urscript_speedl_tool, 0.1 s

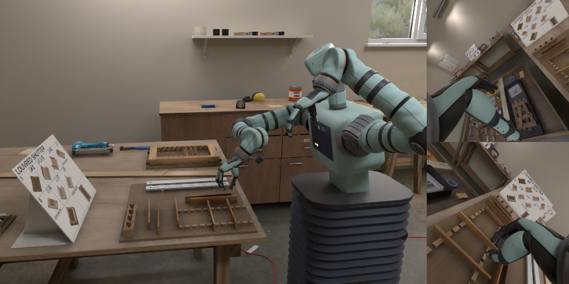R 50 520 1215, -2 100 0, -99 -2 -13, 14, tips 13 26 104, 20 53 106, 6 53 105. L 242 241 948, 0 100 0, 89 -1 46, 81, tips 13 10 103, 18 -89 104, 3 -90 105. Base. Camera 1441, 0 28 96, 100 0 0

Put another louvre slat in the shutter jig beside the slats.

speedl(in_tool([0.066, -0.023, 0.164, 0.05, -0.02, -0.02]), a=5) # right
rq_move(209) # right
set_thumb([0.000, 0.000, 0.000]) # right
set_index([0.000, 0.000, 0.000]) # right
set_middle([0.000, 0.000, 0.000]) # right
speedl(in_tool([0.000, 0.000, 0.000, 0.00, 0.00, 0.00]), a=5) # left
rq_move(0) # left
set_thumb([0.000, 0.000, 0.000]) # left
set_index([0.000, 0.000, 0.000]) # left
set_middle([0.000, 0.000, 0.000]) # left
set_base([0.000, 0.000, 0.00])
